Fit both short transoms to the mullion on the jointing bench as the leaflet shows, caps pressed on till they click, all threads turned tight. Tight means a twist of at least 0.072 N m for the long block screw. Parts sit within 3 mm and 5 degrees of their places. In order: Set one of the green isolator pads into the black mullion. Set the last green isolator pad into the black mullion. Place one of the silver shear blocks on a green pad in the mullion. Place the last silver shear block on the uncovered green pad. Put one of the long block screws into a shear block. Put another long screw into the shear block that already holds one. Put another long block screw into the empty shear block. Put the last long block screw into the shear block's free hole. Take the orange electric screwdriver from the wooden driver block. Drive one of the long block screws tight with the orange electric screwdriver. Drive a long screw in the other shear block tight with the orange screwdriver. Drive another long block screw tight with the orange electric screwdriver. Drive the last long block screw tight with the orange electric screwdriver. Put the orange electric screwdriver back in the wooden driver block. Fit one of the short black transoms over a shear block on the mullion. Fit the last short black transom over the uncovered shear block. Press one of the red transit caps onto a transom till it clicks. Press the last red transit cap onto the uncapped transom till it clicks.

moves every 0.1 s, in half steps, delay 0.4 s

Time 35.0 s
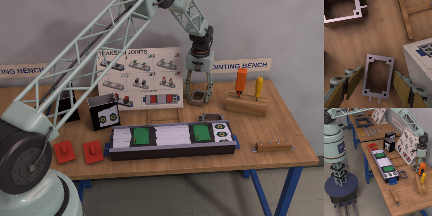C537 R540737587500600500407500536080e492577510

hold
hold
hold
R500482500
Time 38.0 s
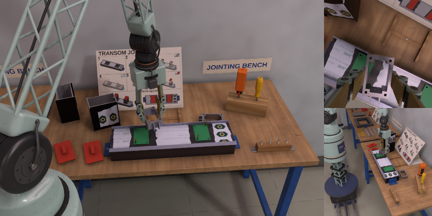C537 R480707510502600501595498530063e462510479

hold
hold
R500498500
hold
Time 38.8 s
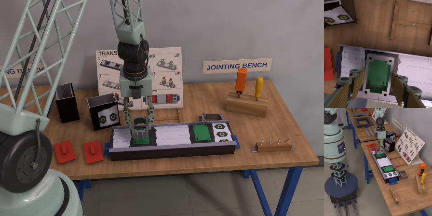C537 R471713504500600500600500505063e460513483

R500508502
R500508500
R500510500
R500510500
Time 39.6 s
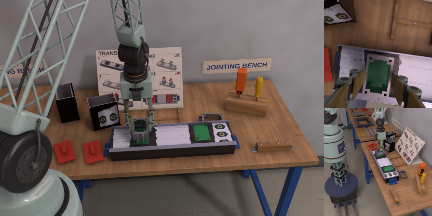C537 R471716504500600500600500505063e461515485

R500508500
R500508500
R500510500
R500510500
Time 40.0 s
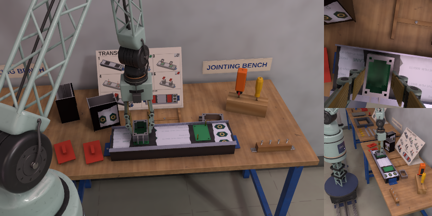C537 R471718504500600500600500505063e462517487

R498508500
R500508500
hold
hold
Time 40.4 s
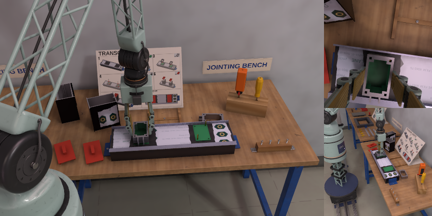C537 R471721504500600500600500505063e463519489

hold
R500498500
hold
hold
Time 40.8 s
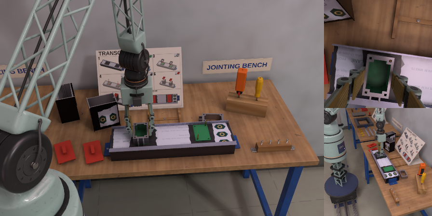C537 R471722504500600500600500505063e464520489

hold
hold
R498500500500500500519
hold
hold
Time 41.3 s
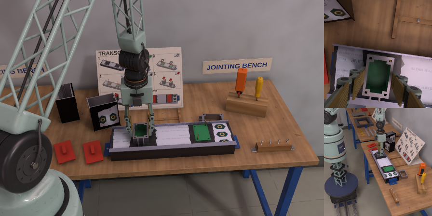C537 R471722504500600500600500505063e464520489

hold
hold
hold
hold
hold
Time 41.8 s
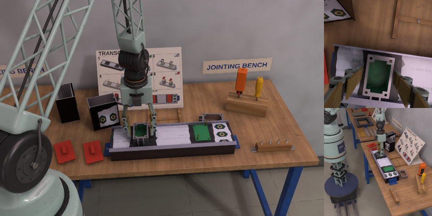C537 R471721504500600500600500505082e463520489

R500482500
R500462500
R500446498
R507446502500500500540
R533464514500502500540
R563484529500502500540
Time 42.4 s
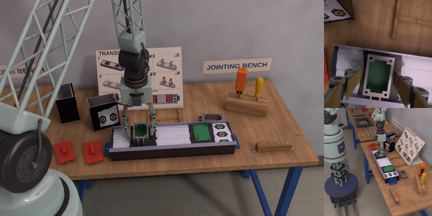C537 R471720504500600500600500505082e463519488

R585498540498504500540
R594496544498504500540
R598496545500504500534
R603500546501504498500
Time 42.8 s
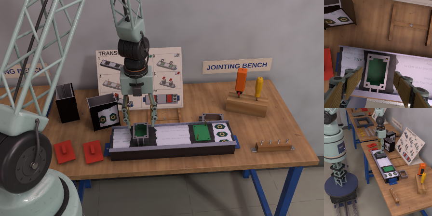C537 R475709506500600501600500505085e463511480

R603502548501504498500
R603504548501504496500
R603504548501504496500
R603506548503504495500
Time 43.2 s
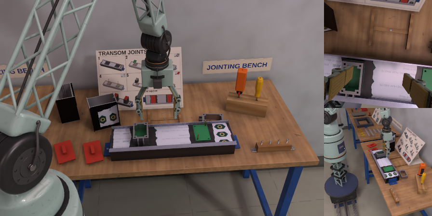C537 R493709515498600499600502502134e471514479

R605508547503504495500
R603512546503504495500
R601518546503504495500
R596528545503504495500
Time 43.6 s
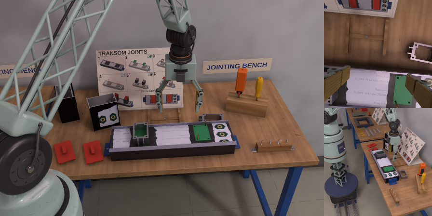C537 R518709526498600499600502499139e485524480

R580544537503504495500
R559552528503504495500
R533546516
R514534507
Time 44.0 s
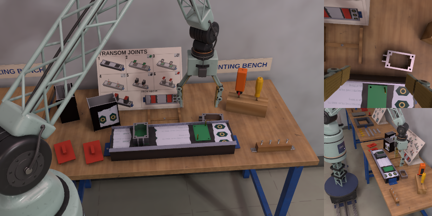C537 R537711535498600499600502496139e493532481

R502518501
hold
hold
hold
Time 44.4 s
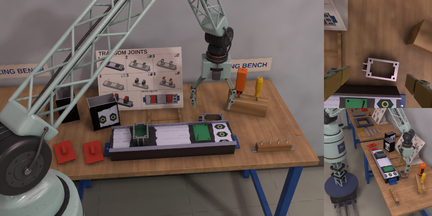C537 R550720542498600499600502494139e502546485

R500512500500500500492
R500524500
R501540498
R501548498
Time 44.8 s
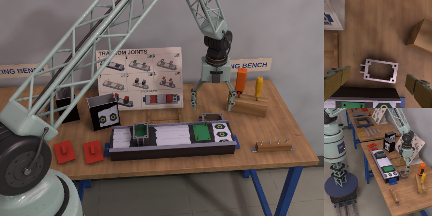C537 R551723542500600500600500494139e502546486

R502550500
R500546500
R500532500
R500518502
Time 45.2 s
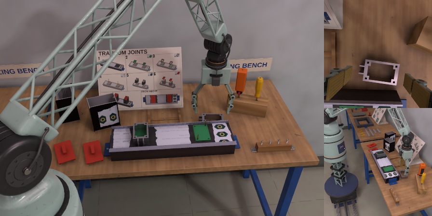C537 R551727542500600500600500494131e503550487

R500508500
hold
hold
R500498500500500500473
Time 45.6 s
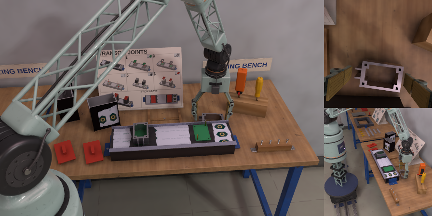C537 R551737541499600500600501494131e506557490

hold
hold
hold
hold
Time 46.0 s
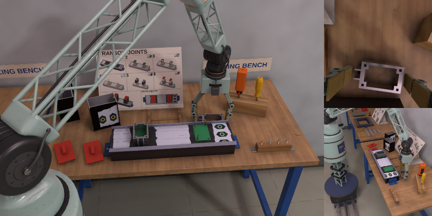C537 R551738541500600500600500494131e506557490

hold
hold
hold
R500484500
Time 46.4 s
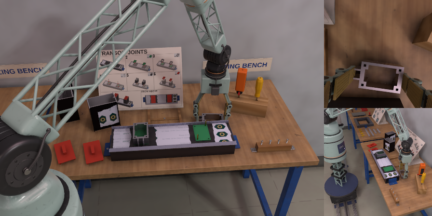C537 R551738542500600500600500494115e506557490

R500462500500496500500
R500430500500470500500
R500408498500442500500
R497396495498432500500
R496394491498434500500
R495396487498436500500
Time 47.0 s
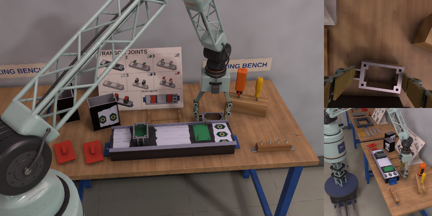C537 R551733541500600500600500498114e504551488

R492400477499438502500
R483422459499438502500
R474450439499436502500
R466490424498436500500
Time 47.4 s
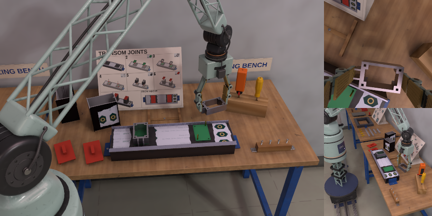C537 R550711540501600501589499546114e498535480

R464522416496438501500
R464542414497438503500
R464544416497438503500
R469544427496444501500
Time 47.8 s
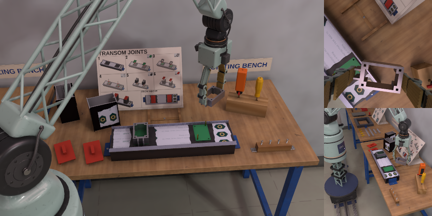C537 R547697532501600501562499578114e494524473

R475544444496452501500
R488538468496470501500
R495528489499488502500
R498514500
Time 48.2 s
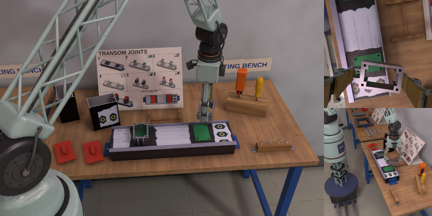C537 R539704514500600501519499598114e495520467

hold
hold
hold
hold
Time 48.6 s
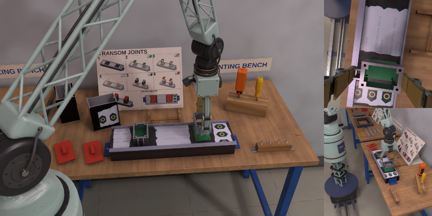C537 R536713506500600501495499600114e498523467

R500500498
R502504500
R502508500
R502510500
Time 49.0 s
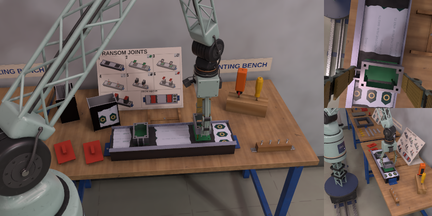C537 R536713506500600500495500600114e498523468

R500510500
R500508500
R500508500
R500508500
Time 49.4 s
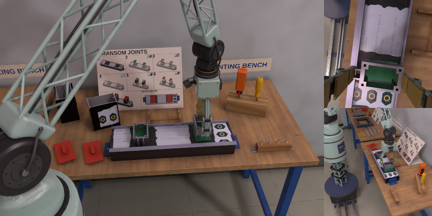C537 R536715506499600500495500600114e499525468

R500510500
R500510500
R500508500
R500508500
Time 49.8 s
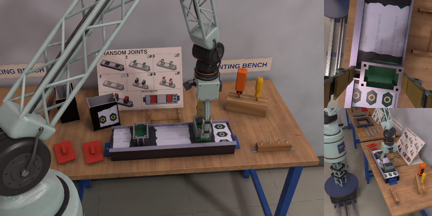C537 R536717506500600500495500600114e500526469

R500508500
R500508500
R498508499
R498508500
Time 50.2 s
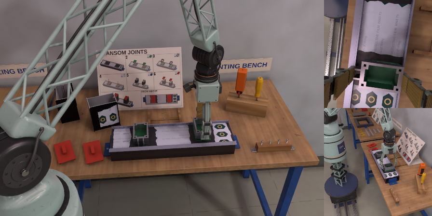C537 R536719506500600500495500600114e501528470

R500508500
R500504500500500500500
hold
hold
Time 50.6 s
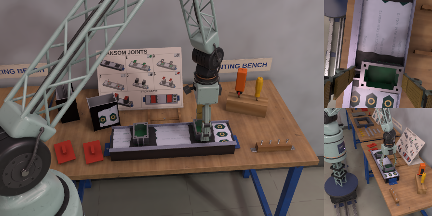C537 R536721506500600500495500600114e501529471

R500502500500500500519
hold
hold
hold
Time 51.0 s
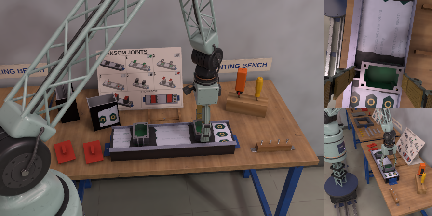C537 R536722506500600500495500600114e501530471

hold
hold
hold
hold
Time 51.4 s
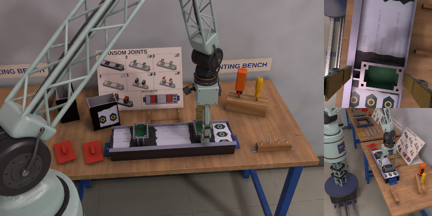C537 R536722506500600500495500600134e501530472

R500482500
R500464500
R500456498
R506464499500496500460
R534480495500474500460
R567492489500452500460
R587500486499440502460
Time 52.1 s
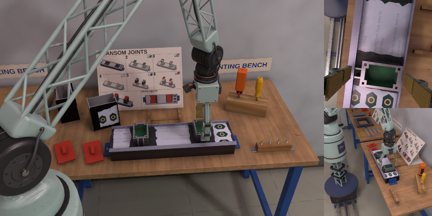C537 R536718506500600500495500600134e500527470

R595500484500434502460
R599500483500430500460
R601500482501430498460
R601502482501430496460
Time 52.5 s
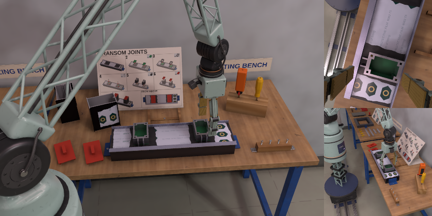C537 R546713504500600500470500596108e504526465

R602506480501430496464
R603512482501430496500
R601516482501430496500
R589522485501436496500
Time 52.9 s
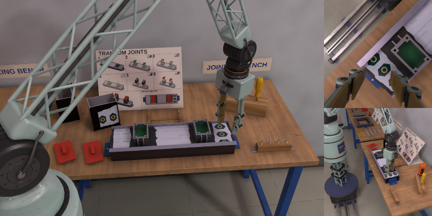C537 R567713501498600500427499568050e515533459

R573530487501444496500
R547532492501460496500
R524526496501476496500
R506514500501488496500
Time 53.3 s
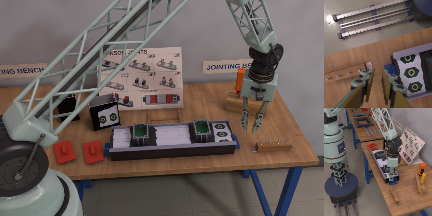C537 R586715497498600500404498528022e524540455

hold
R498500500499500496500
hold
hold
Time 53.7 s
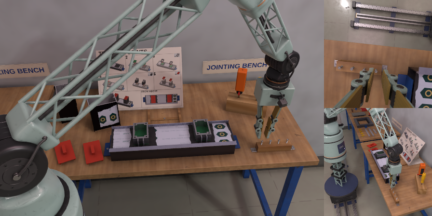C537 R598721495498600500400498495022e531549454

R502510500
R502520500
R502530500
R502528500
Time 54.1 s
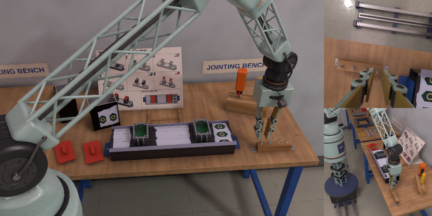C537 R597722496500600500400500494022e531549454

R502524500
R500516500
R500506500
hold
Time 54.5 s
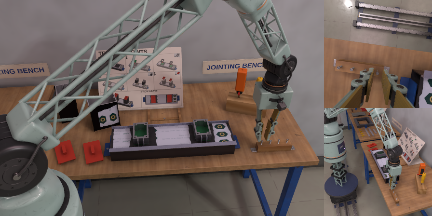C537 R598725495500600500400500495022e532552455

hold
R500500500500500500478
hold
hold
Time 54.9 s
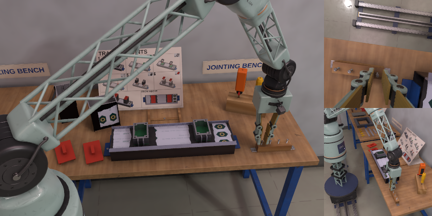C537 R598729495500600500400500495022e533554456

hold
hold
hold
hold
hold
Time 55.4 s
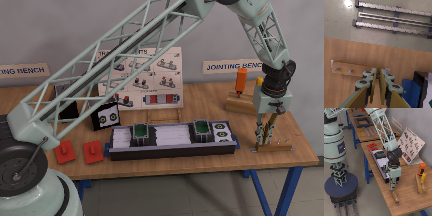C537 R598729495500600500400500495008e533554456

R500490502
R500476502
R500458500
R500446498
R498428499
R492414502
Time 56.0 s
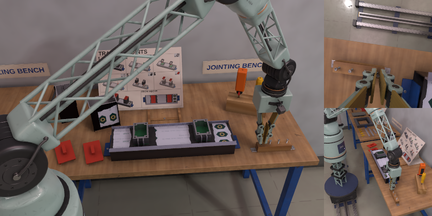C537 R598728496500600500400500495008e533554455

R462414506
R426426511
R405448514
R396466514
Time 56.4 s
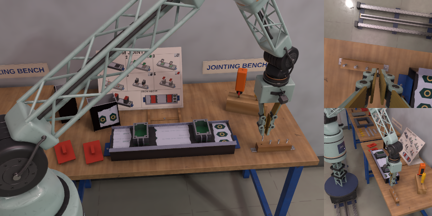C537 R598714495501600500400501495008e529545453

R397486516
R394494515
R392500515
R392500515
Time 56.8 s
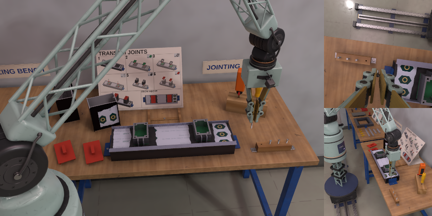C537 R579699498502600501400502495008e513526453

R395500517
R395502517
R392504515
R392502515
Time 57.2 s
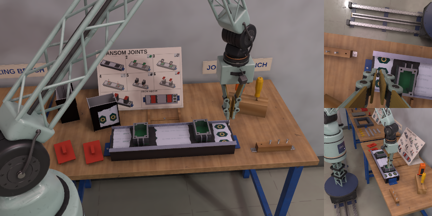C537 R556698501502600500400502495008e502518457

R392502515
R392502515
R394502515
R395502517
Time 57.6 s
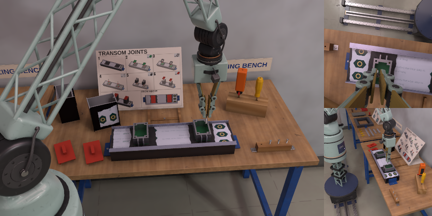C537 R533699505502600500400502495008e490512462

R392502515
R393502517
R393504517
R394504515
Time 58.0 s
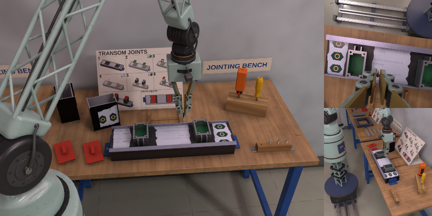C537 R513699507502600500400502495008e480509466

R394504515
R395506517501498504500
R405512514
R421518512
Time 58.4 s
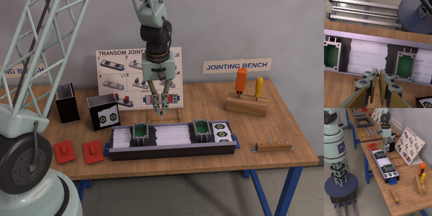C537 R490699511502600500400502495008e467506471

R450522507
R478522504
R496514501
hold
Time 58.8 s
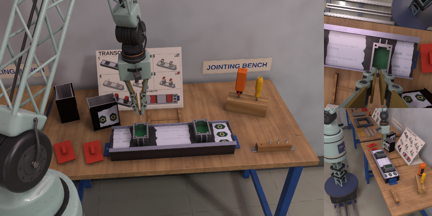C537 R467701514502600500400502494008e451505479

hold
R500502500
R500506502
R500508502
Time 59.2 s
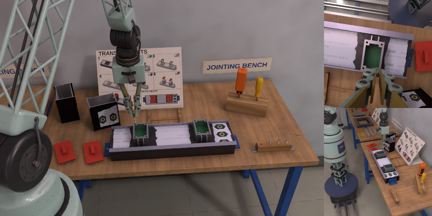C537 R464704514500600500400500494008e451507481

R500510502
R500510500
R500512500
R500512500
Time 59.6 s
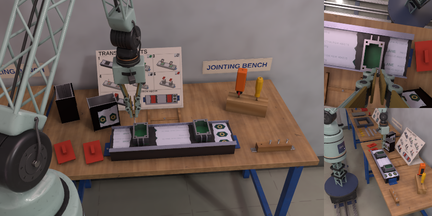C537 R464705515500600500400500494008e451507481

R500510502
R500510500
R500510500
R500510500
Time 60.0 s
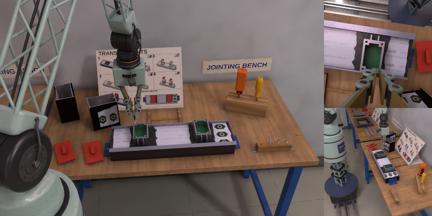C537 R464707515500600500400500494008e452509483

R500510500
R500512500
R500512500
R500510500
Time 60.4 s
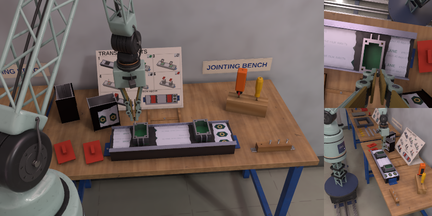C537 R464709515500600500400500494008e452511485

R500510500
R500510500
R500510500
R500510500
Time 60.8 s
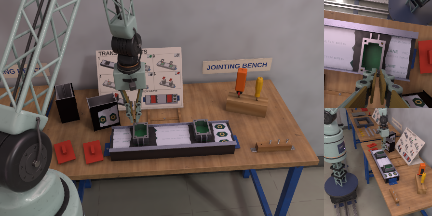C537 R464712515500600500400500494008e453513487

R500512500
R500510500
R500506500
hold
